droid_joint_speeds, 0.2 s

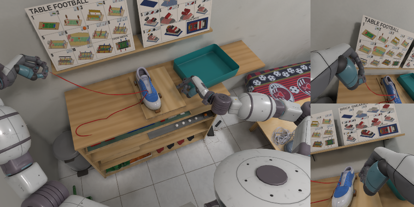R joints 93 60 -68 130 6 -52 119, 749 -103 959, 52 63 -58, 85 -33 41, 0, tips 29 54 100, 26 59 153, 9 55 93. L joints 110 54 -28 65 94 -81 26, 869 486 1210, 7 -75 -66, -100 -7 -3, 0, tips 25 -50 133, 29 -65 135, 8 -56 79. Torso joints 315. Base. Camera 176 271 1826, 51 -20 -84, -37 -93 0

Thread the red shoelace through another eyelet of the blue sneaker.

[0.00, 0.00, 0.00, 0.00, 0.00, 0.00, 0.00, 1.00, 0.000, 0.000, 0.000, 0.000, 0.000, 0.000, 0.000, 0.000, 0.000, -0.59, 0.19, 0.09, 0.38, 0.00, 0.41, 0.01, 1.00, 0.000, 0.000, 0.000, 0.000, 0.000, 0.000, 0.000, 0.000, 0.000, 0.002, 0.000, 0.000, 0.00]
